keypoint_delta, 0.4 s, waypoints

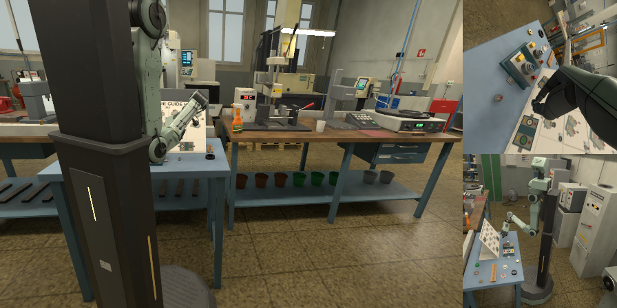R -273 359 1092, -4 89 45, -99 1 -11, 0, tips 19 45 148, 22 69 150, 8 54 78, -13 51 69. Base. Camera 1320, 2 37 93, 100 -5 0

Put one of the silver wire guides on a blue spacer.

R379487448463503490467503477t502506499i501494498m500500500r500500500 B500500500
